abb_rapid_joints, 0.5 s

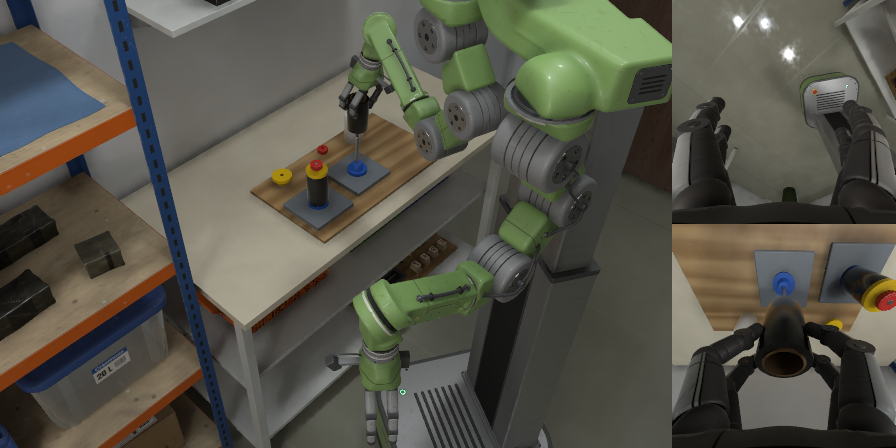R joints 76 -43 70 95 57 -136 -57, 183 -518 255, 15 -22 -96, 83 56 0, 43, tips 19 -29 146, 18 30 146, -18 27 146, -18 -28 146. L joints 25 -32 68 81 110 159 164, 378 334 225, 0 0 -100, -20 -98 0, 126, tips 18 74 147, 18 -74 147, -18 -74 147, -18 74 147. Torso joints 840. Base. Camera 595 976 1313, -16 -70 -69, -97 24 -2
T_ROB_R: MoveAbsJ [76.1,-42.7,69.5,94.6,56.7,-136.3,-56.8], vmax, fine, tool0;
T_ROB_R: g_MoveTo 42.9;
T_ROB_R: Set_thumb [18.6,-29.2,146.1];
T_ROB_R: Set_index [18.4,29.7,146.1];
T_ROB_R: Set_middle [-18.4,27.3,145.7];
T_ROB_R: Set_ring [-18.4,-27.6,145.6];
T_ROB_L: MoveAbsJ [24.7,-32.3,68.4,80.9,109.8,159.5,163.6], vmax, fine, tool0;
T_ROB_L: g_MoveTo 126.1;
T_ROB_L: Set_thumb [18.4,74.0,146.6];
T_ROB_L: Set_index [18.4,-74.1,146.5];
T_ROB_L: Set_middle [-18.4,-74.1,146.5];
T_ROB_L: Set_ring [-18.4,74.1,146.5];
Set_torso [840.5];
Set_base [0.0,0.0,0.0];

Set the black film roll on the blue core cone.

T_ROB_R: MoveAbsJ [76.5,-38.7,56.3,95.4,47.7,-122.3,-66.9], vmax, fine, tool0;
T_ROB_R: g_MoveTo 28.1;
T_ROB_R: Set_thumb [18.4,-16.4,142.7];
T_ROB_R: Set_index [18.4,10.5,140.8];
T_ROB_R: Set_middle [-18.4,11.6,141.6];
T_ROB_R: Set_ring [-18.4,-11.1,141.2];
